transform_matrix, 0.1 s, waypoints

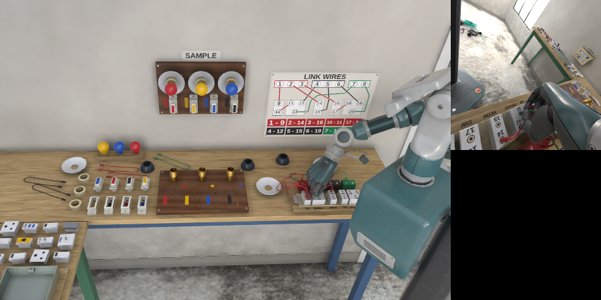R 376 -158 908, 0 5 -100, -8 100 5, 0, tips 18 42 106, 19 53 107, 7 45 63, -10 43 55, -22 42 51. Base. Camera -182 772 1916, 59 -51 -63, -63 -78 3
matrix: -0.996 -0.084 -0.003 0.376 -0.084 0.995 0.050 -0.158 -0.001 0.050 -0.999 0.908; gripper: 0.000; thumb: 0.018 0.042 0.106; index: 0.019 0.053 0.107; middle: 0.007 0.045 0.063; ring: -0.010 0.043 0.055; little: -0.022 0.042 0.051
base: 0.000 0.000 0.000

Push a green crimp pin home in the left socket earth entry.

matrix: -0.996 -0.084 -0.002 0.376 -0.084 0.995 0.051 -0.158 -0.002 0.051 -0.999 0.910; thumb: 0.020 0.054 0.097; index: 0.022 0.041 0.099; middle: 0.007 0.045 0.065; ring: -0.009 0.041 0.058; little: -0.021 0.040 0.055
base: 0.000 0.000 -0.001
